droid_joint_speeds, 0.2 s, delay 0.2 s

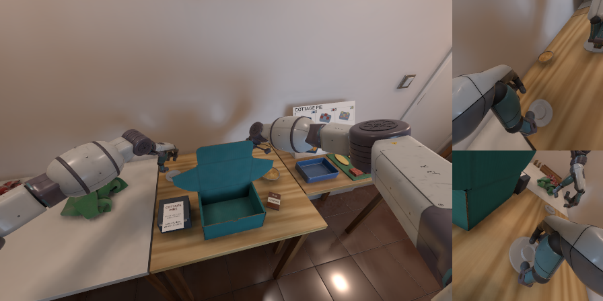R joints 91 32 -107 63 133 -56 -85, 764 -147 15, -1 -1 -100, -10 99 -1, 33, tips 24 21 138, 24 95 139, 9 54 93. L joints 69 44 -67 88 57 -52 19, 799 195 75, 0 -2 -100, -91 41 -1, 33, tips 23 -21 138, 24 -95 139, 8 -54 93. Torso joints 550. Base. Head -7 39. Camera 138 -10 681, 77 -9 -63, -12 -99 0

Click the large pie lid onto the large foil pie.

[0.02, 0.02, 0.01, 0.03, -0.01, -0.01, 0.03, 0.72, 0.000, 0.000, 0.000, 0.000, 0.000, 0.000, 0.000, 0.000, 0.000, 0.00, 0.00, 0.00, 0.00, 0.00, 0.00, 0.00, 0.72, 0.000, 0.000, 0.000, 0.000, 0.000, 0.000, 0.000, 0.000, 0.000, 0.000, 0.000, 0.000, 0.00, 0.00, 0.00]
